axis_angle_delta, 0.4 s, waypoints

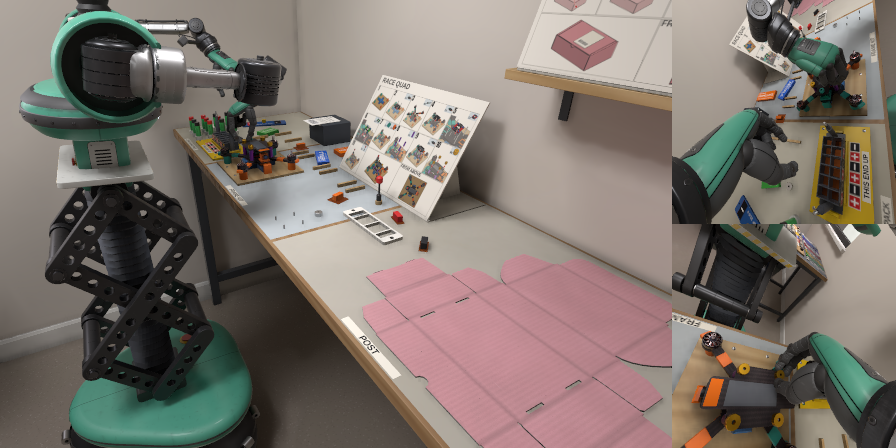R 358 136 92, 1 0 -100, -95 32 -1, 8, tips 14 34 124, 23 58 124, 6 56 124, -10 40 63, -21 39 56. L 384 354 185, 0 0 -100, -64 77 -1, 21, tips 15 -22 125, 16 -72 125, 6 -44 75, -10 -40 66, -21 -39 60. Base. Camera 2 -1163 494, 40 79 -47, 89 -46 -1

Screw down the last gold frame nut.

right position: 0.1 -0.3 0.0; rotation: 0.01 0.00 -1.00 48.1; gripper: 0.0; thumb: 0.2 1.0 -0.3; index: -0.1 -0.5 -0.1; middle: 0.0 -0.3 -0.1; ring: 0.0 0.0 -0.4; little: 0.0 0.0 -0.3
left position: -0.1 -0.1 0.0; rotation: 0.99 -0.07 0.14 0.3; gripper: 2.2; thumb: 0.0 0.0 0.0; index: 0.0 0.1 0.0; middle: 0.0 0.0 0.1; ring: 0.0 0.0 0.0; little: 0.0 0.0 0.0
base: 0.0 0.0 0.0
